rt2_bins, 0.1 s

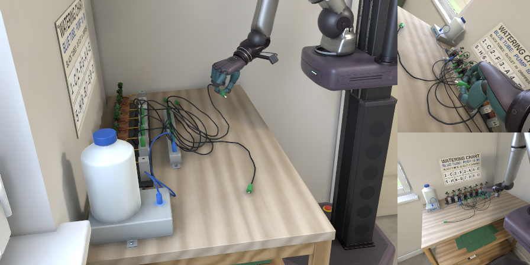R 475 84 993, 41 10 -91, 70 60 38, 1, tips 17 35 106, 19 57 108, 7 45 63, -10 43 55, -22 42 51. Base. Camera 682 1354 1493, -9 -89 -44, -99 13 -5

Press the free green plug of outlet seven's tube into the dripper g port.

0 145 113 129 118 117 141 255 128 128 128 128 128 128 128 128 128 128 128 128 128 128 128 128 128 128
